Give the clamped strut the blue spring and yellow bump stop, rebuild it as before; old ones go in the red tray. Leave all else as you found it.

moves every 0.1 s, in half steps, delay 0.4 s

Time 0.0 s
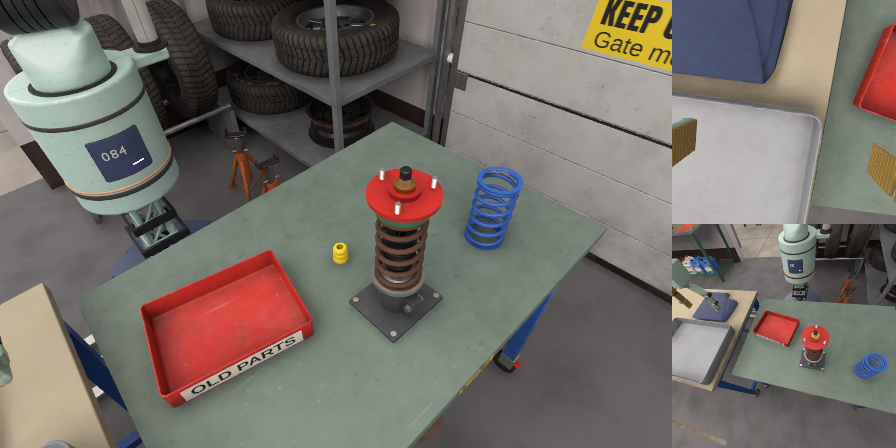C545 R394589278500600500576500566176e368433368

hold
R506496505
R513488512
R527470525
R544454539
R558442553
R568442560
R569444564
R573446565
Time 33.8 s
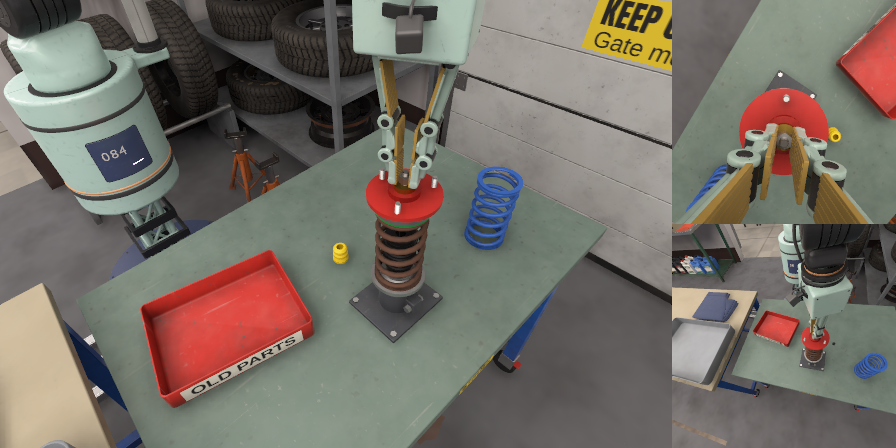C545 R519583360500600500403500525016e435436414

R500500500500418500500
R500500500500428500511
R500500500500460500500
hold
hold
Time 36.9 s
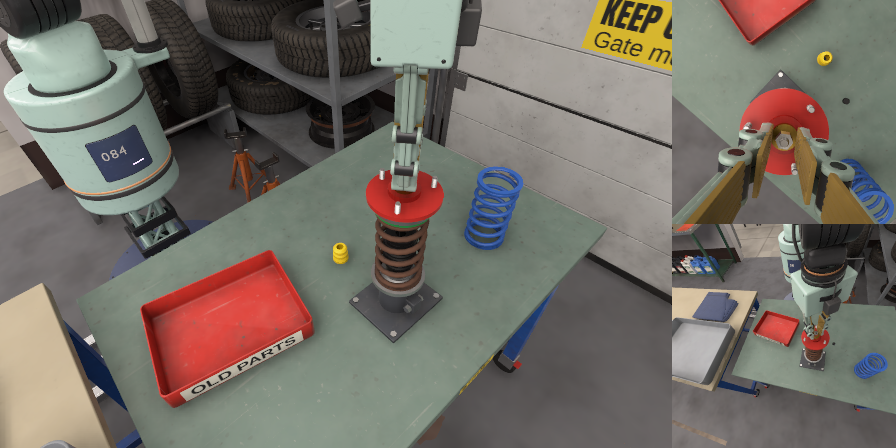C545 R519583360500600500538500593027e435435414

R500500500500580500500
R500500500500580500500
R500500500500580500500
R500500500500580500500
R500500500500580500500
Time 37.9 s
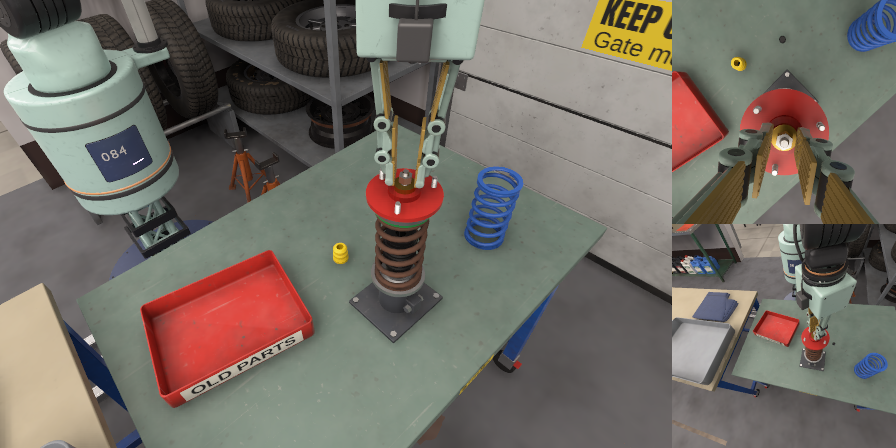C545 R519583360500600500593500464027e435435415

R500498500500580500500
R500500500500570500500
R500500500500540500500
R500500500
hold
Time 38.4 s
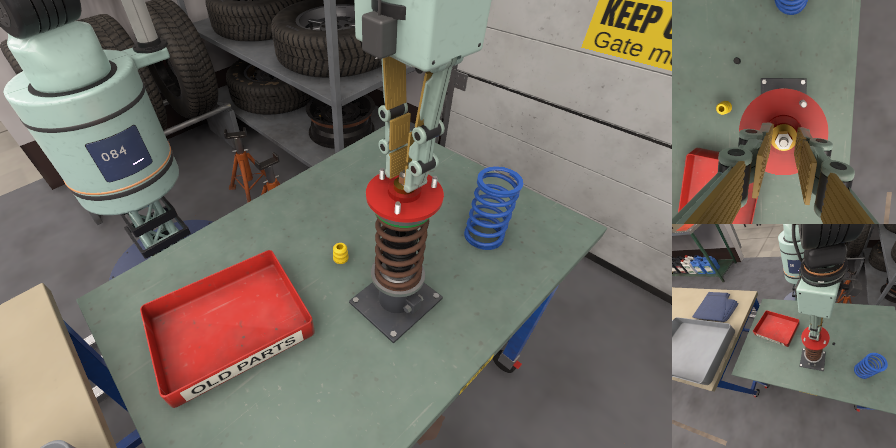C545 R519583360500600500541500409027e435435415

R500500500500498500481
R500500500
R500500500500500500500
hold
hold
hold
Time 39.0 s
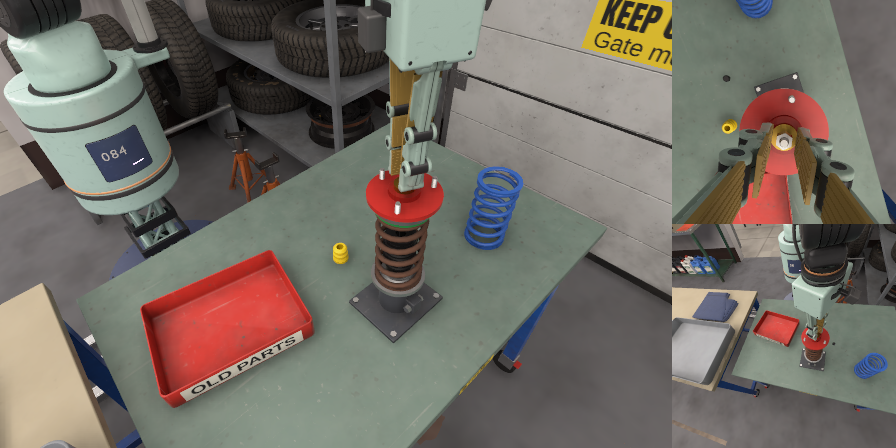C545 R519583360500600500525500403027e435435414

hold
hold
R500500500500466500500
R500500500500432500500
R500500500500420500500
R500500500500418500500
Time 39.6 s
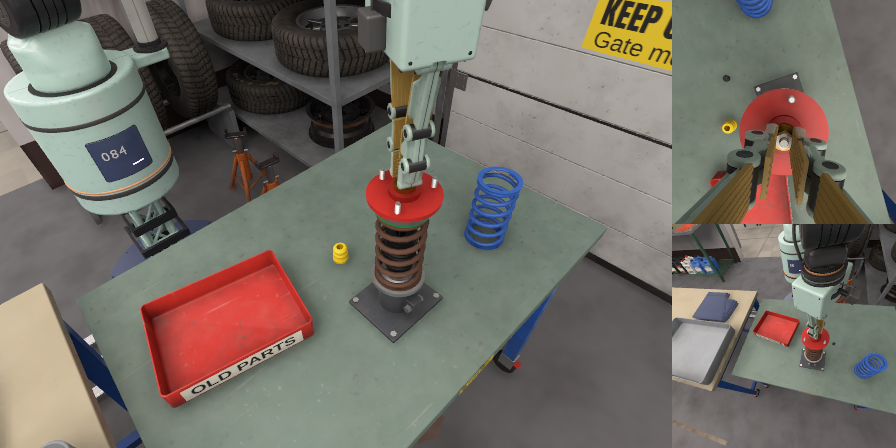C545 R519583360500600500525500403016e435435414

R500500500500418500500
R500500500500420500500
R500500500500420500500
R500500500500420500500
R500500500500418500500
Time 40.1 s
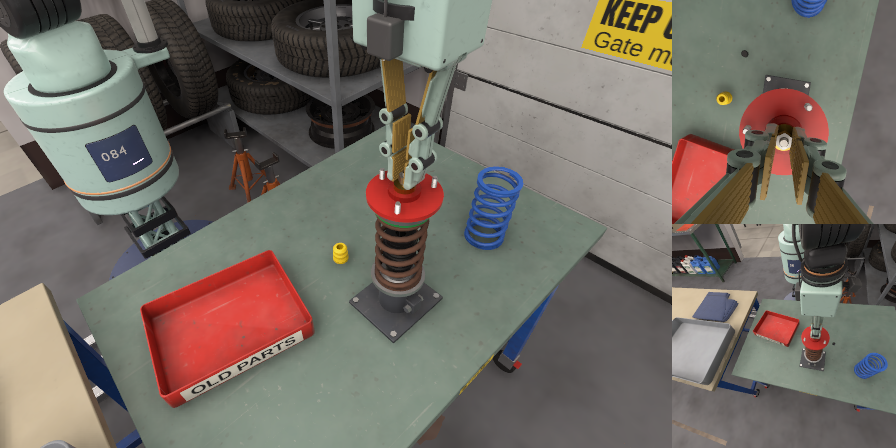C545 R519583360500600500578500438016e435435414

R500500500500418500500
R500500500500420500500
R500500500500420500500
R500500500500418500500
R500500500500420500500
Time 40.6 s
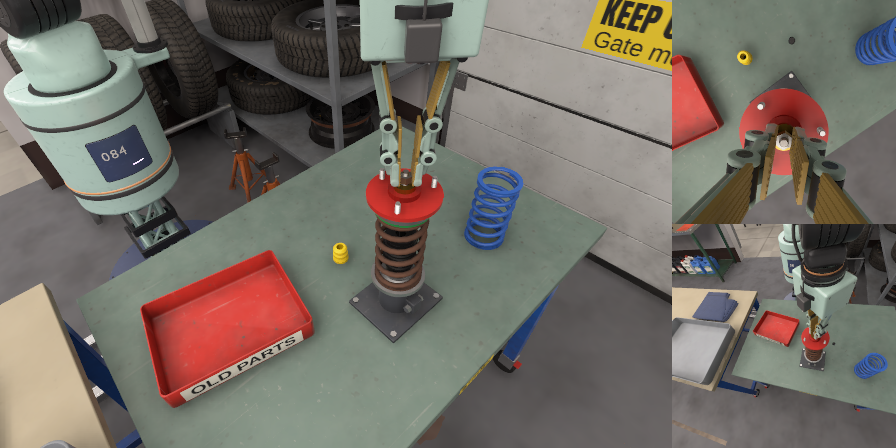C545 R519583360500600500599500510016e435435414

R500500500500420500500
R500500500500420500500
R500500500500418500500
R500500500500418500500
R500500500500420500500
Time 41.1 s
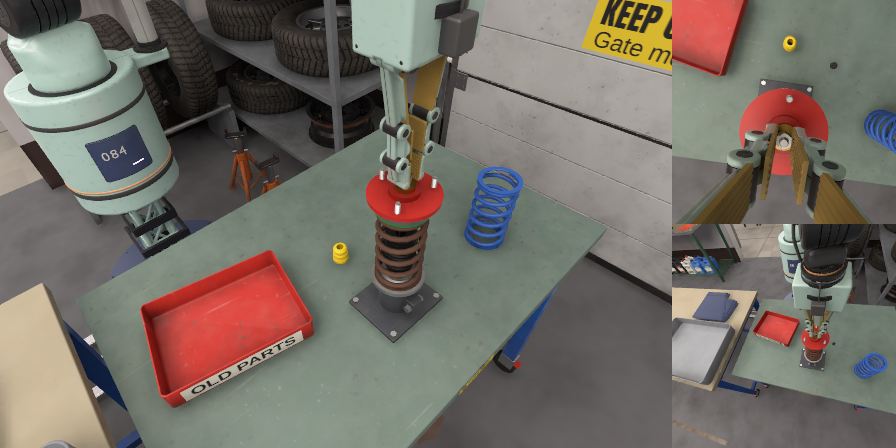C545 R519582360500600500564500577016e435436414

R500500500500420500500
R500500500500420500500
R500500500500418500500
R500500500500418500500
R500500500500420500500
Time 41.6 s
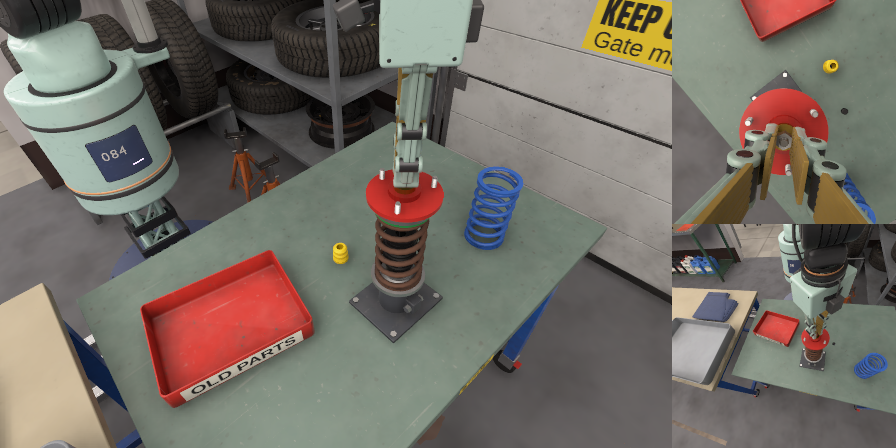C545 R519582360500600500493500600016e435436414

R500500500500420500500
R500500500500418500500
R500500500500420500500
R500500500500420500500
R500500500500420500500
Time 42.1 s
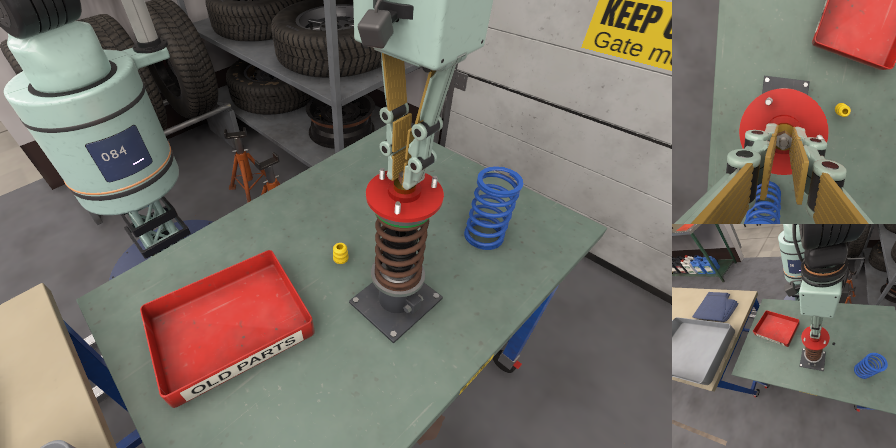C545 R519582360500600500425500566016e435435415

R500500500500418500500
R500500500500418500500
R500500500500420500500
R500500500500420500500
R500500500500430500511
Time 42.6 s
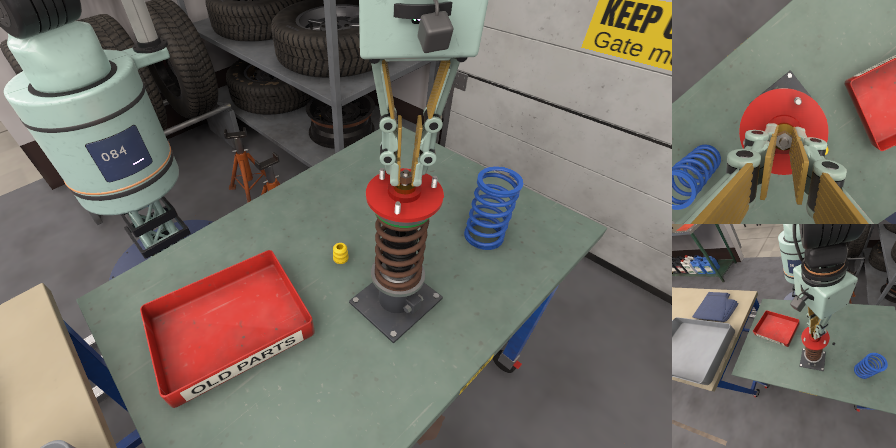C545 R519582360500600500400500495016e435435415

R500500500500460500500
R500500500500488500500
hold
hold
hold
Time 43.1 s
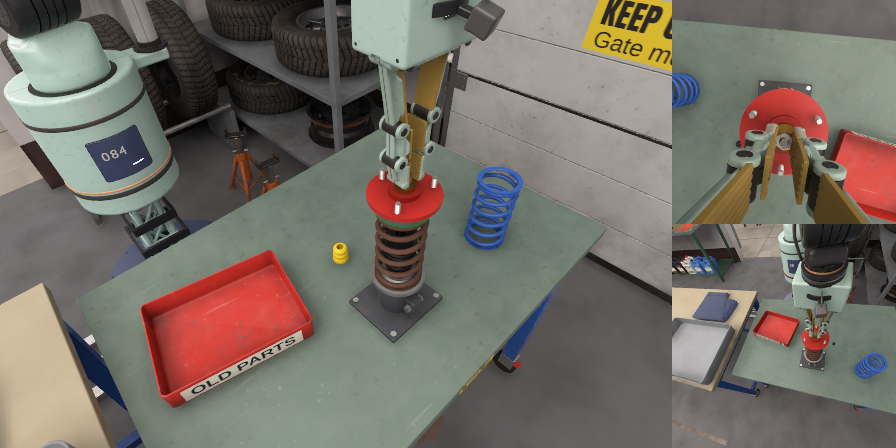C545 R519582360500600500427500431018e435435415

R500500500500534500500
R500500500500568500500
R500500500500582500500
R500500500500582500500
R500500500500580500500
R500500500500582500500
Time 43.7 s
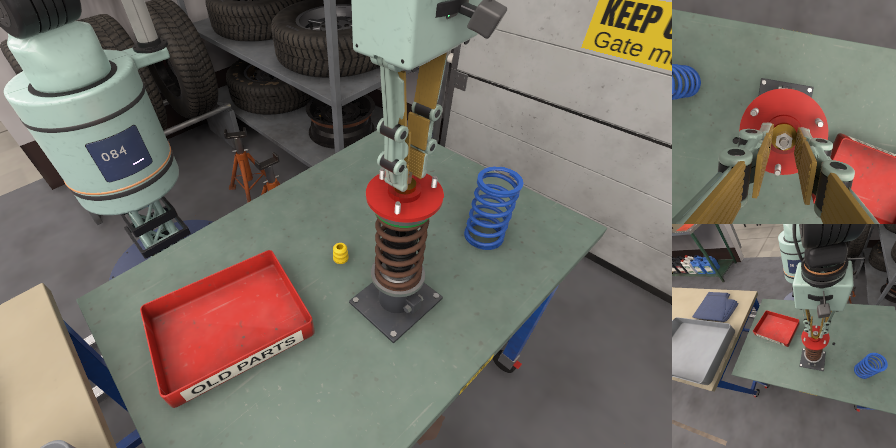C545 R519582360500600500418500443027e435435415

R500500500500582500500
R500500500500580500500
R500500500500580500500
R500500500500580500500
R500500500500580500500
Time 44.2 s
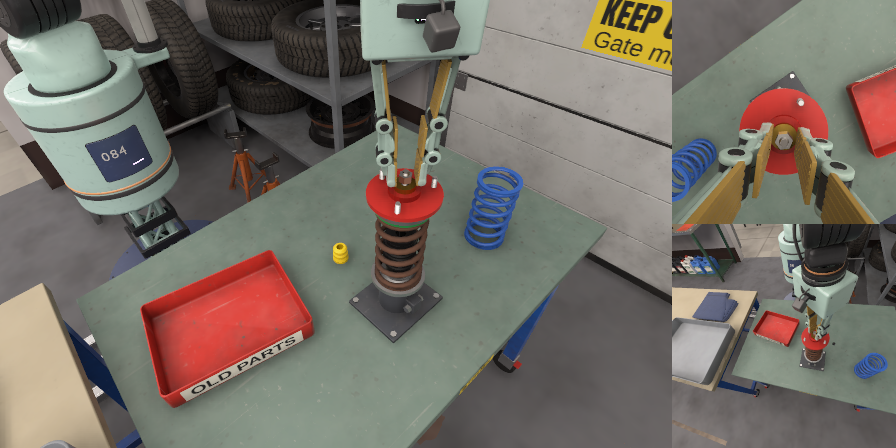C545 R519582360500600500402500518027e435435415

R500500500500582500500
R500500500500582500500
R500500500500580500500
R500500500500580500500
R500500500500580500500
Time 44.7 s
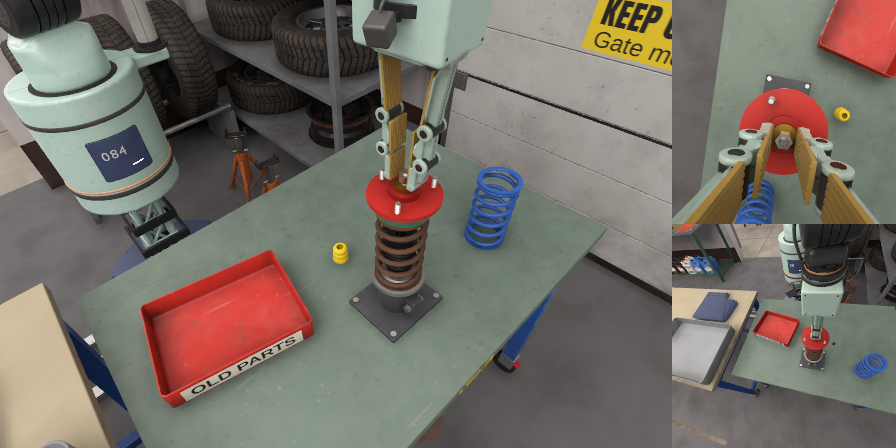C545 R519582360500600500442500582027e435435415

R500500500500580500500
R500500500500582500500
R500500500500582500500
R502500500500580500500
R502500500500580500500
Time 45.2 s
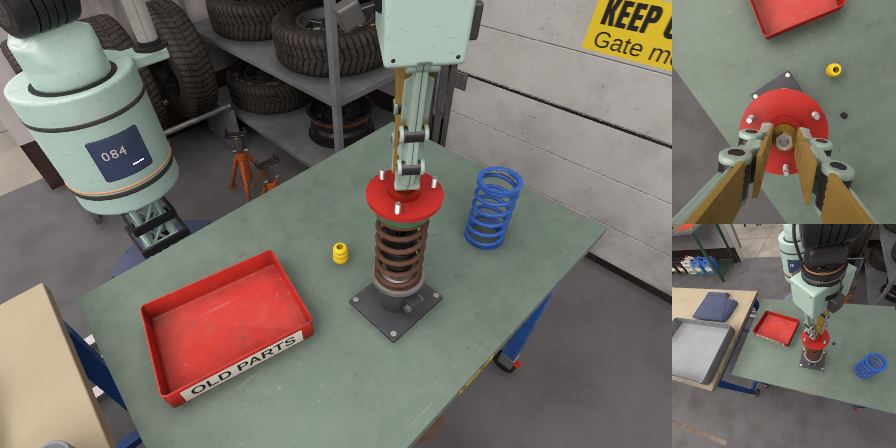C545 R519582360500600500515500599027e435435414

R500500500500580500500
R500500500500580500500
R500500500500580500500
R500500500500580500500
R500500500500582500500
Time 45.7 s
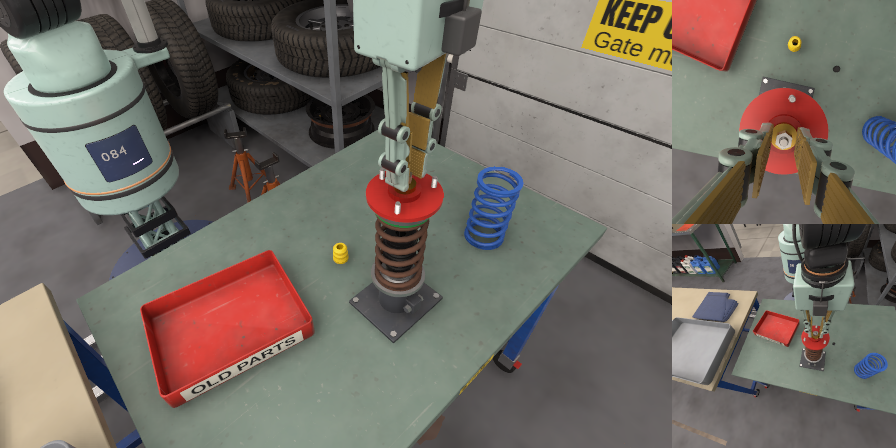C545 R519582360500600500580500559027e435435414

R500500500500582500500
R500500500500580500500
R500500500500580500500
R500500500500580500500
R500500500500580500500
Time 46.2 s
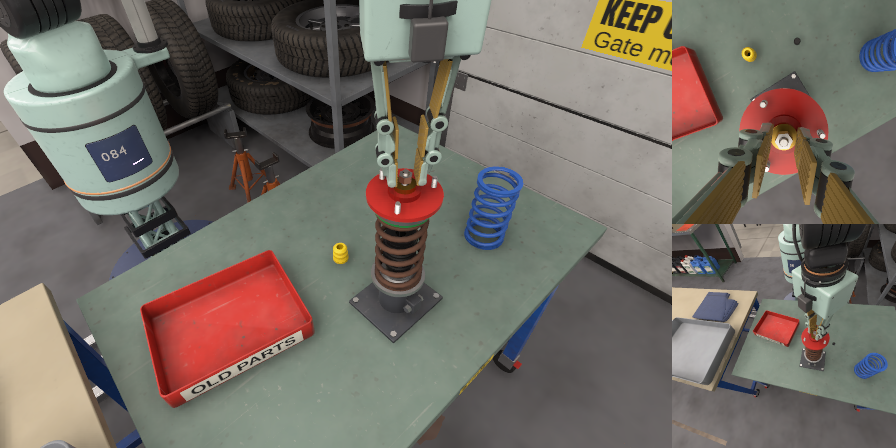C545 R519582360500600500599500486027e435436414

R500498500500582500500
R500500500500582500500
R500500500500570500500
R500500500500538500500
hold
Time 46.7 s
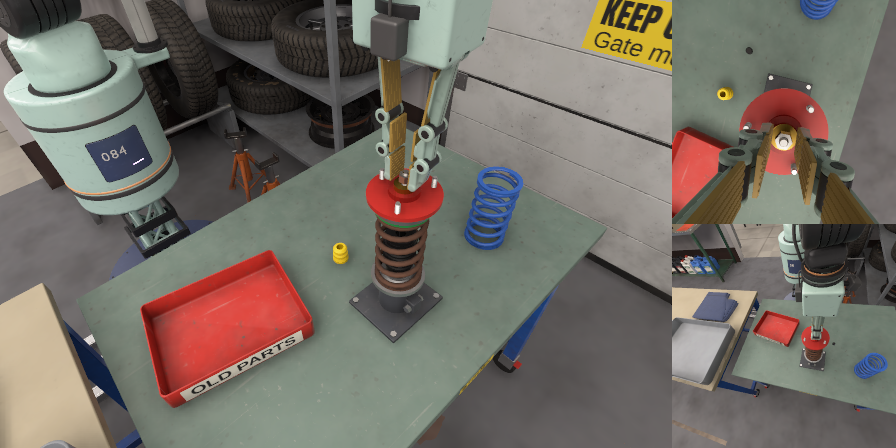C545 R519582360500600500561500421027e435436414

hold
R500500500500500500481
hold
hold
hold
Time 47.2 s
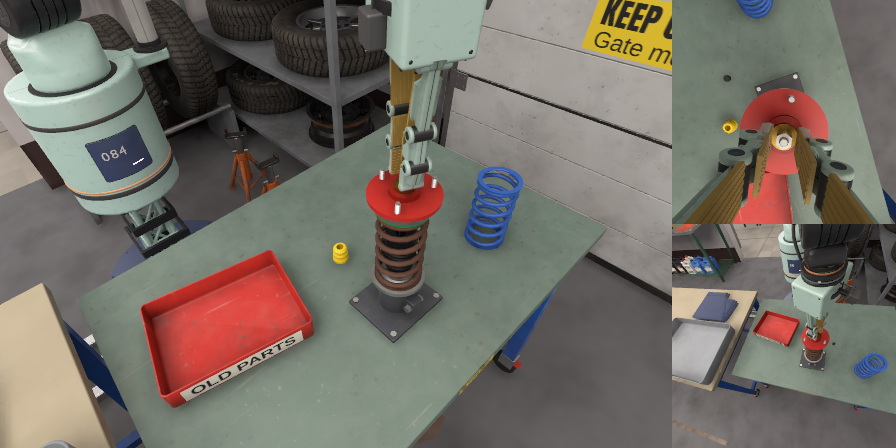C545 R519582360500600500524500403027e435435414

hold
hold
hold
hold
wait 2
R500500500500466500500
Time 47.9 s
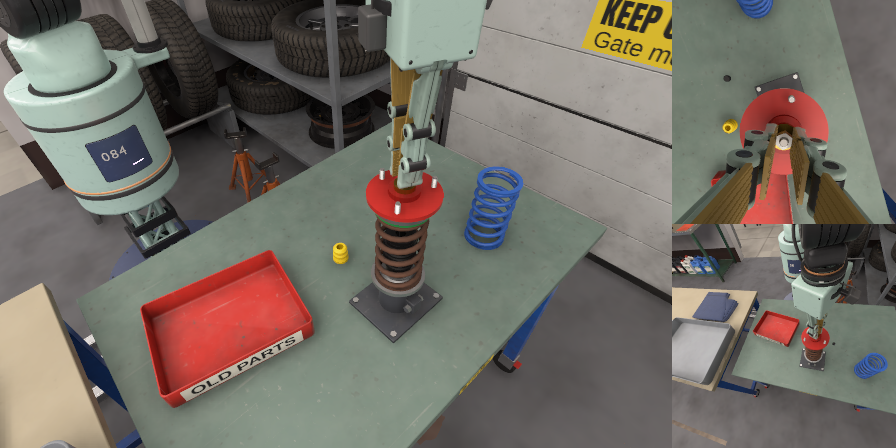C545 R519582360500600500525500403016e435435414

R500500500500432500500
R500500500500420500500
R500500500500420500500
R500500500500420500500
R500500500500420500500
R500500500500420500500
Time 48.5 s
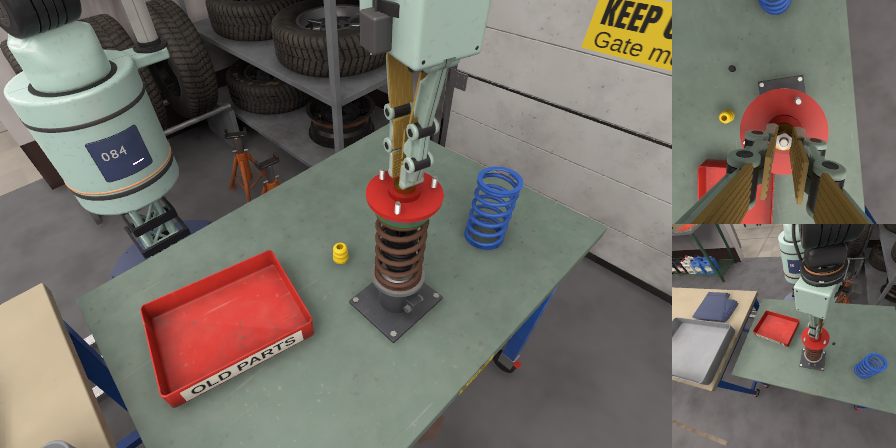C545 R519582360500600500555500416016e435435414

R500498500500420500500
R500498500500420500500
R500498500500420500500
R500498500500420500500
R500498500500420500500
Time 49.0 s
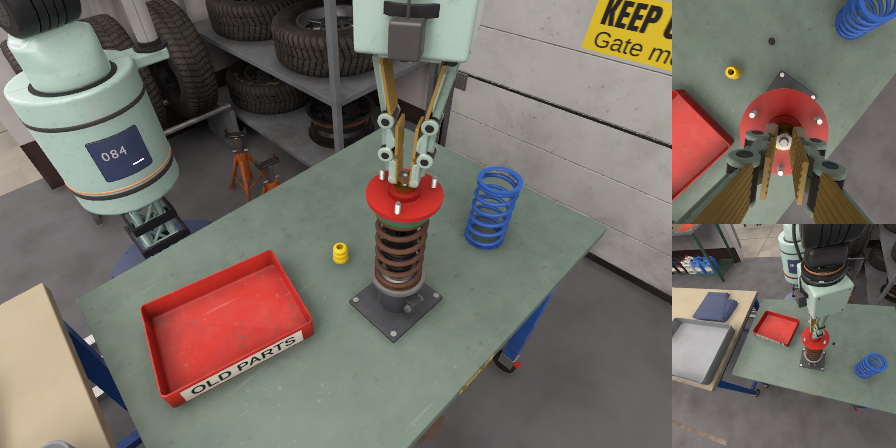C545 R519582360500600500598500478016e435435414

R500498500500420500500
R500498500500420500500
R500498500500420500500
R500498500500420500500
R500498500500420500500
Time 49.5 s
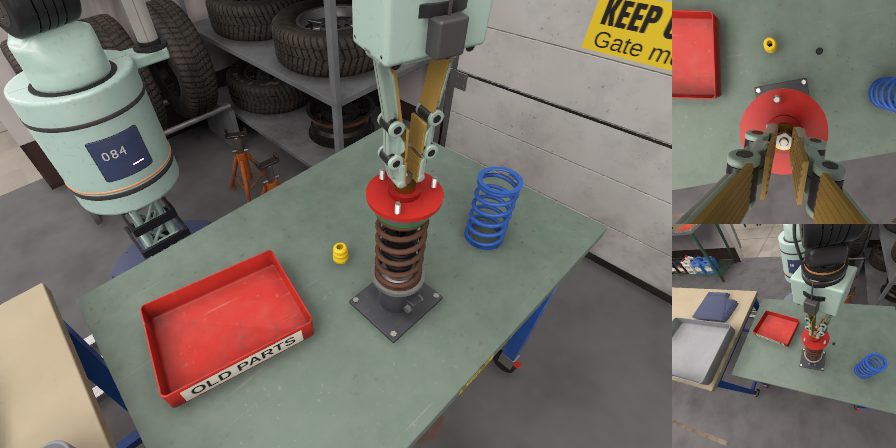C545 R519582360500600500585500552016e435435415

R500498500500420500500
R500498500500420500500
R500498500500420500500
R500498500500420500500
R500496500500420500500
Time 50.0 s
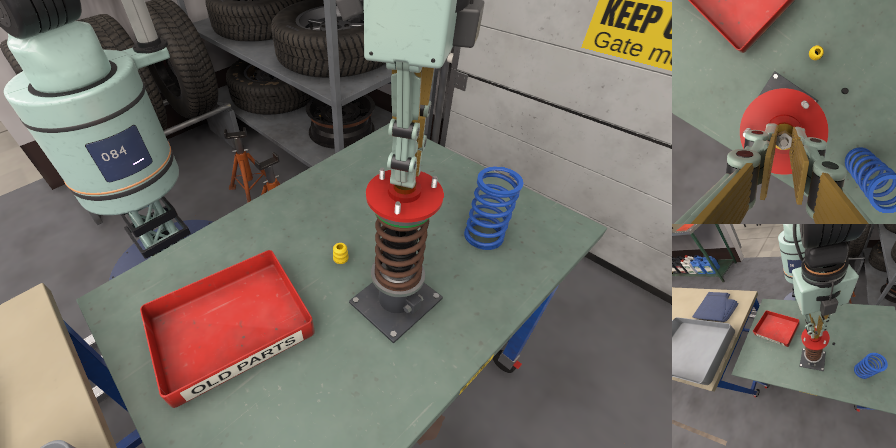C545 R519582360500600500525500597016e435435415

R500496500500420500500
R500496500500420500500
R500496500500420500500
R500496500500420500500
R500496500500420500500
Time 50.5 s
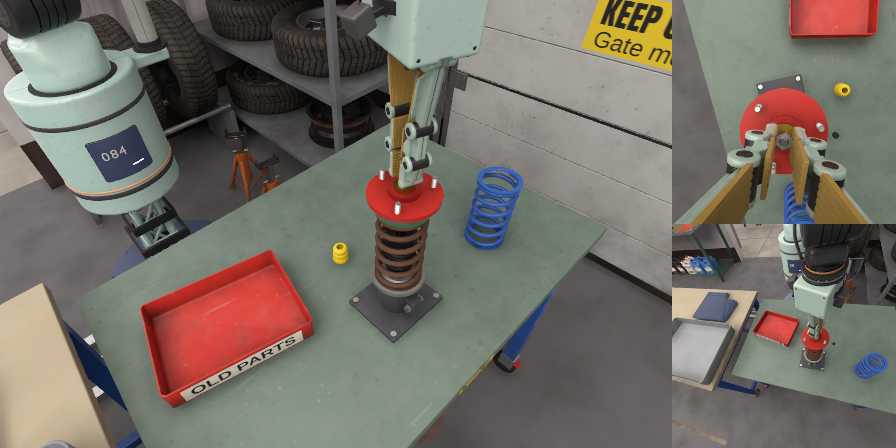C545 R519582360500600500451500587016e435435415

R500496500500420500500
R500496500500420500500
R500496500500420500500
R500498500500420500500
R500500500500420500500
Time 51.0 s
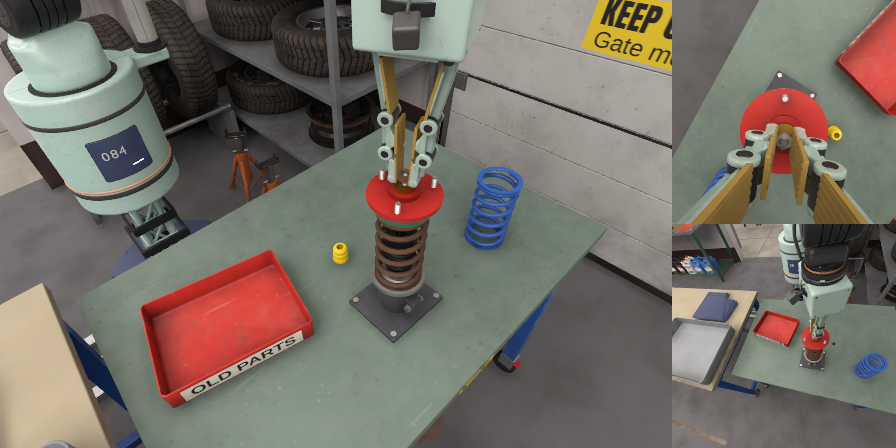C545 R519582360500600500404500529016e434435415

R500500500500440500500
R500500500500474500500
hold
hold
hold
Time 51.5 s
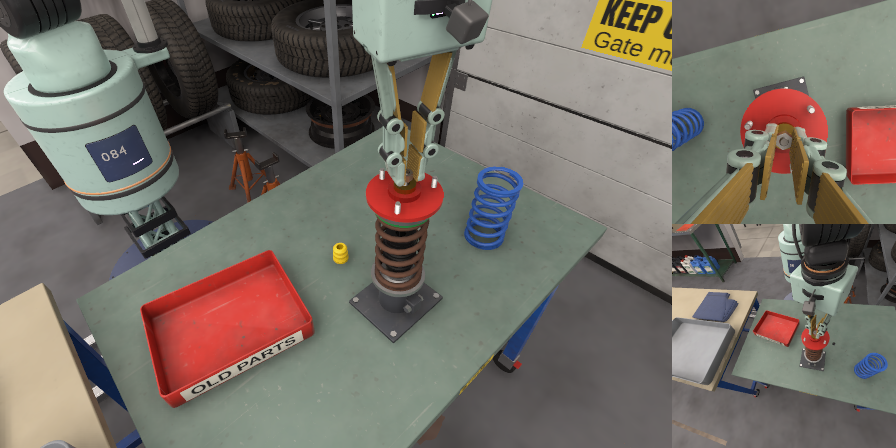C545 R519581360500600500410500456016e434435415

R500494500
R500486502
R500474502
R500462498
R495444489
R491434477
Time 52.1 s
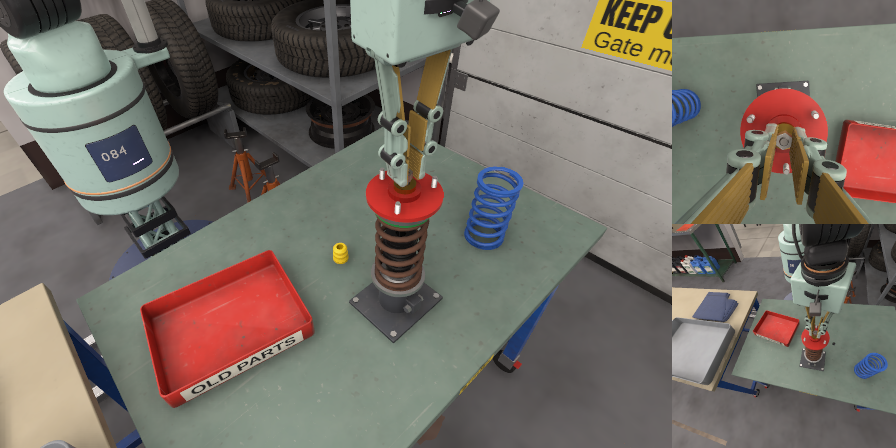C545 R519581360500600500413500451016e434434415

R483456456
R475492433
R469532416
R470552414
R473570420
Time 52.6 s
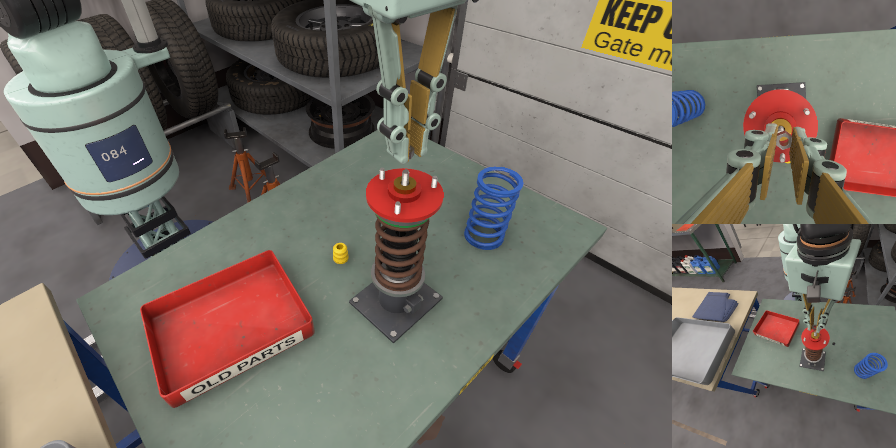C545 R517567357501600499413500451016e429430415

R476580431
R478592445
R483600456
R488604466
R489606473
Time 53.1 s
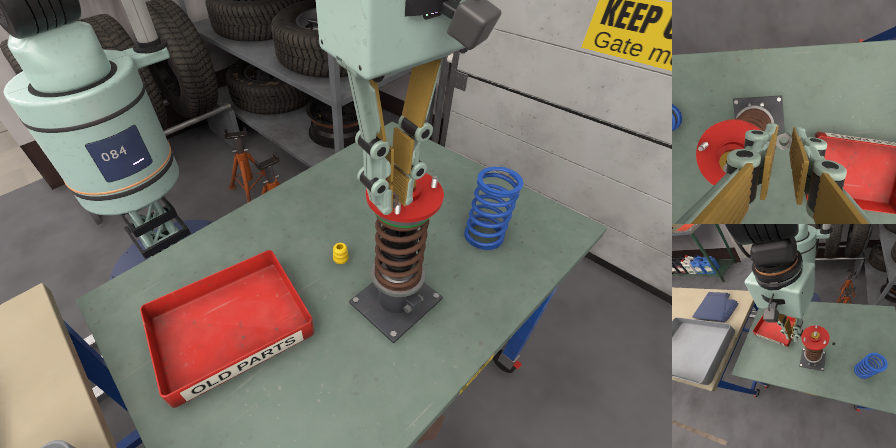C545 R510578335500600502413501451016e430441400

R492608479
R494608481
R496610485
R495610491
R497610494
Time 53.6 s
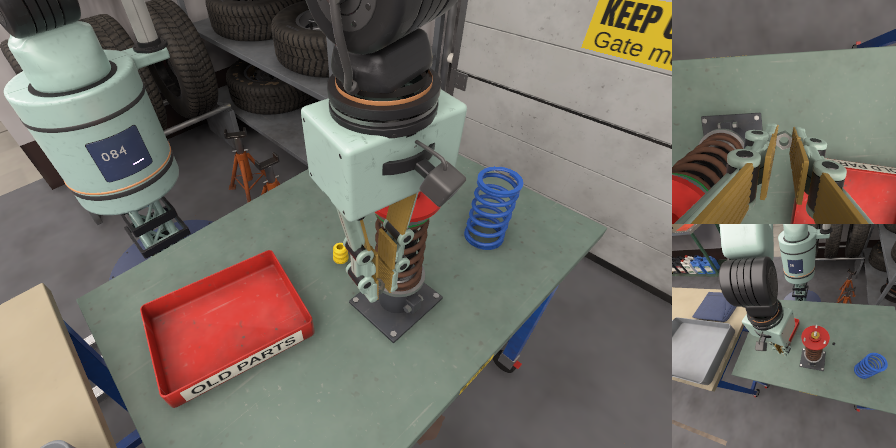C545 R506606325500600501413500451016e435455388

R497610494
R498606496
R500598500
R500578502
R500558502
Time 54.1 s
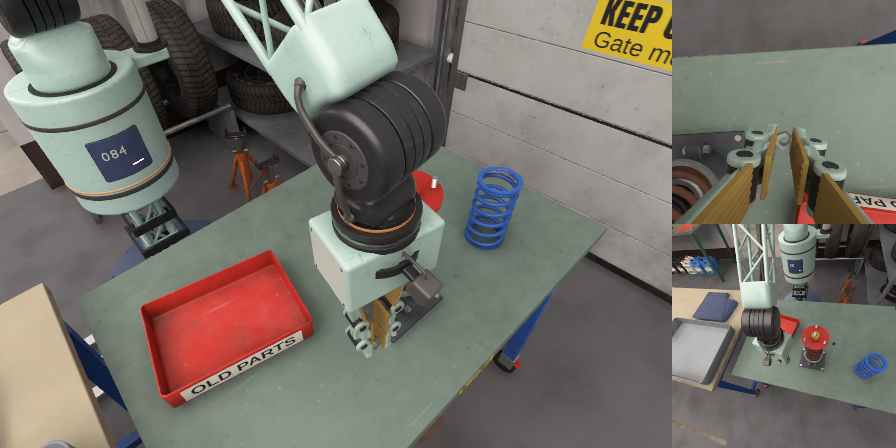C545 R505635322499600501413500451016e442473379

R500534500
R500520500500500500514
R500508500
hold
hold
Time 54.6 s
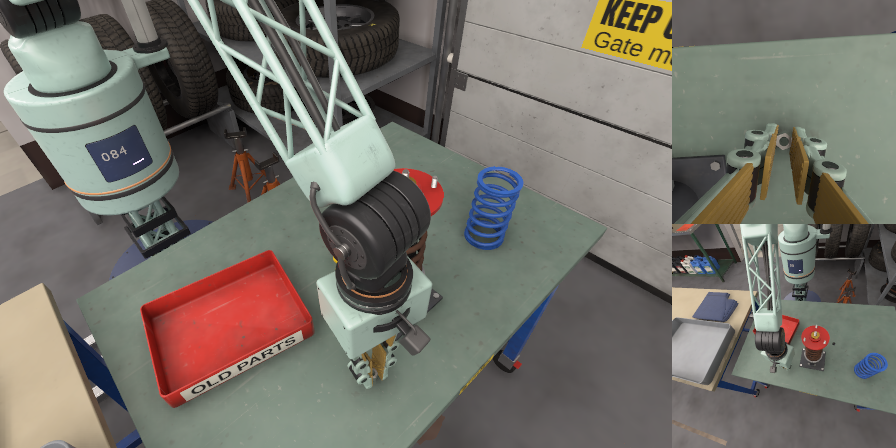C545 R505657321500600500413500451016e447485375

hold
hold
R500486500
R500466500
R500436500500498500500
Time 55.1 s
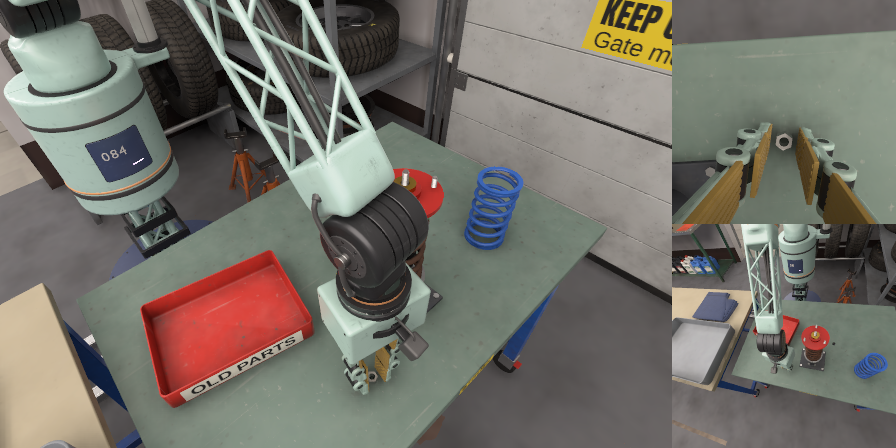C545 R505659321500600500413500451030e447486375

R500414502500496500500
R502398504500496500500
R506392505500496500500
R507392505502494502500
R509392507
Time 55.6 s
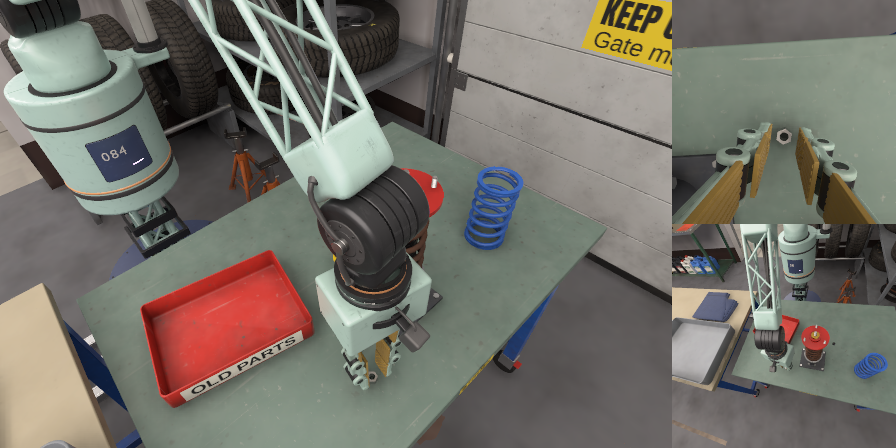C545 R505649321500600500413500450030e444477378

R515392510502496502500
R521394512502494502532
R526396519502494502500
R533402526502494502500
R547408533502494502500
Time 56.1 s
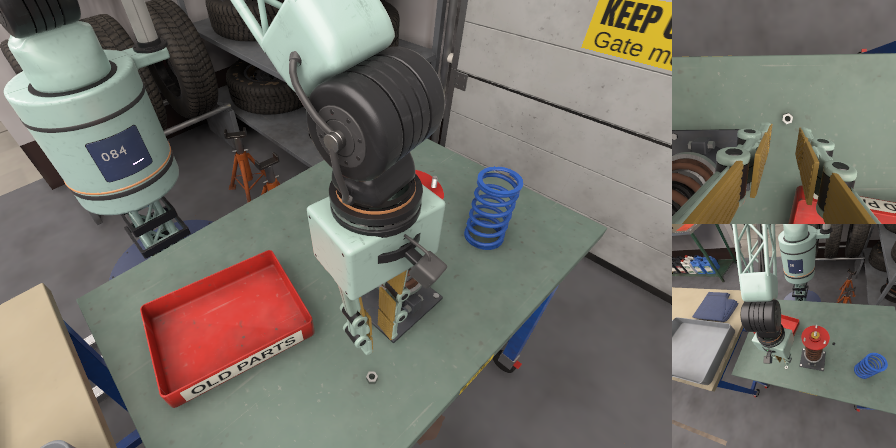C545 R506619323501600499415500447030e437459387

R556420541502496502500
R565432552502496500500
R565442562502494500500
R550444574502494500500
R527444580500494500500
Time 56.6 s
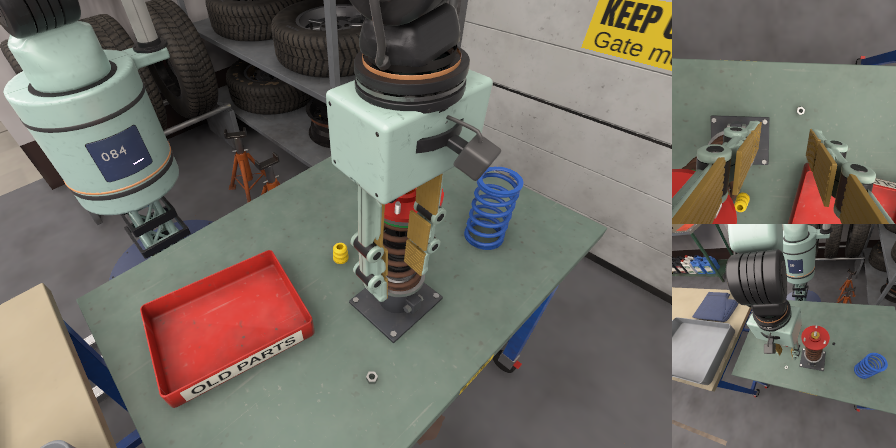C545 R516592330500600499418500442062e437449397

R489450581500494500500
R461472574502494500500
R453506557504496500500
R465538540504496500500
R484560520
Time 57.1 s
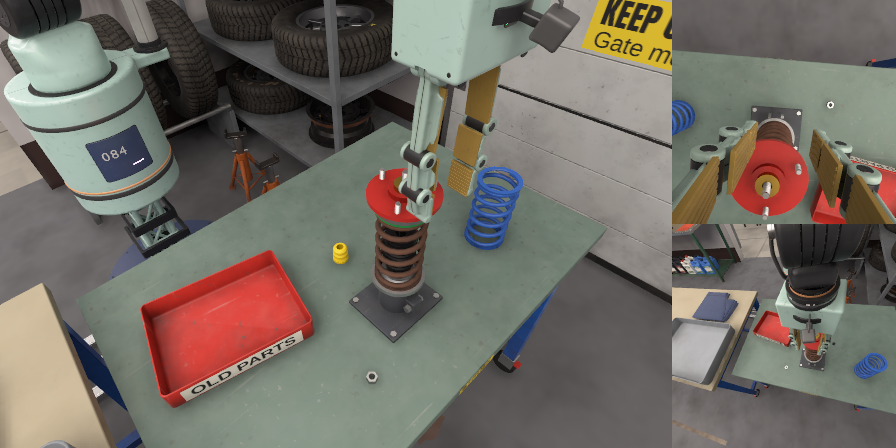C545 R527576348500600499422499438062e438440411

R493562507504498502500
R498546500
R498530500
R500512500
hold
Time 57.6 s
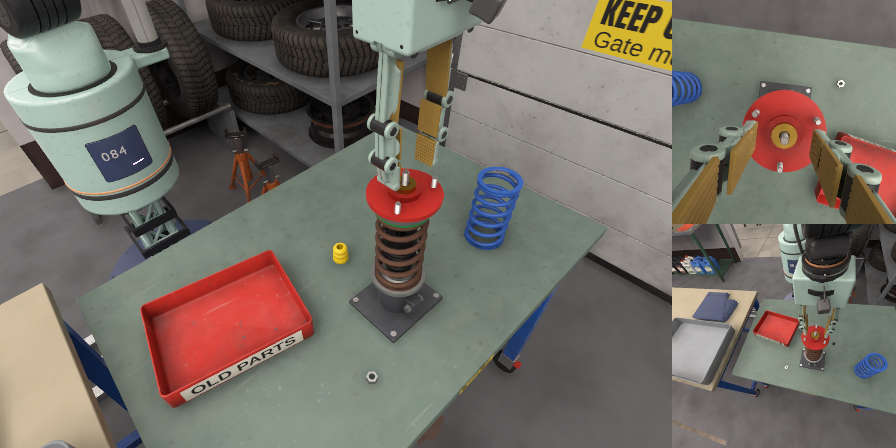C545 R519583360500600499424500435062e435436414

hold
R500500500500500500476
hold
hold
hold
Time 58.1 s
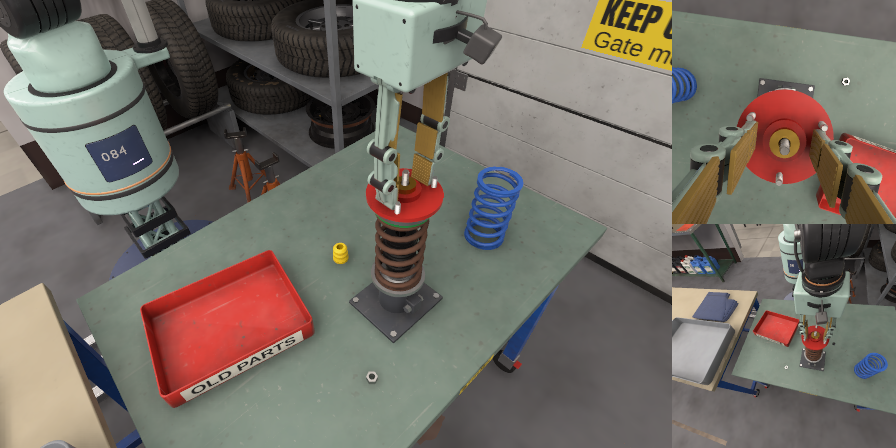C545 R519588360500600500424500435062e437438413

hold
hold
hold
hold
R500494500
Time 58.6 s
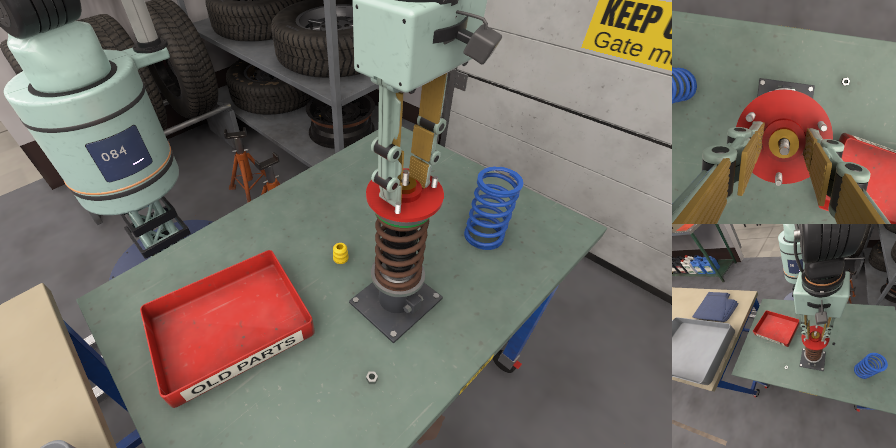C545 R519588360500600500424500435047e437438413

R500486500
R500468500
R500454500
R500438500
R502434500
R508438501500500500500
R518454500
R538474498
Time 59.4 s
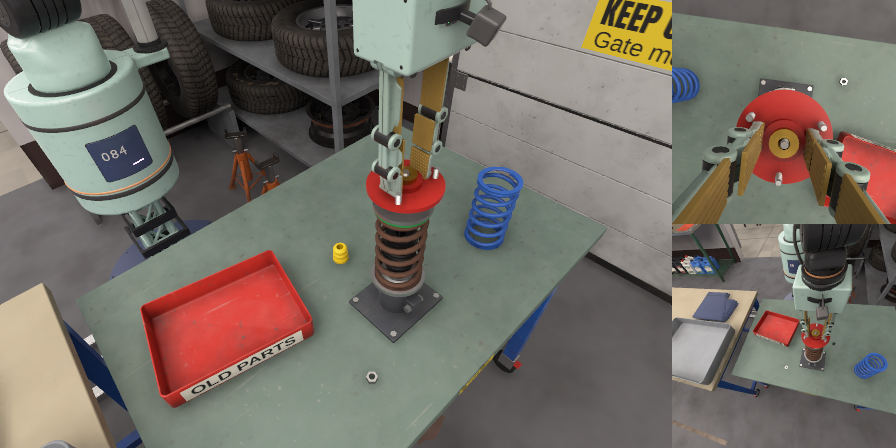C545 R519581360500600500424500435047e434434415

R559494497
R577518495
R585536496
R585552496
R579564497
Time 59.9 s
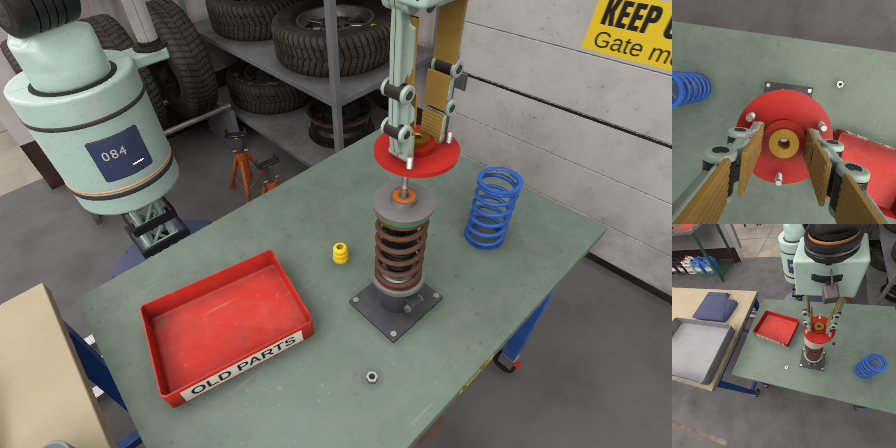C545 R525568360500600500424500435047e436435416

R567576498
R555588498
R542594499
R532598498
R524600499
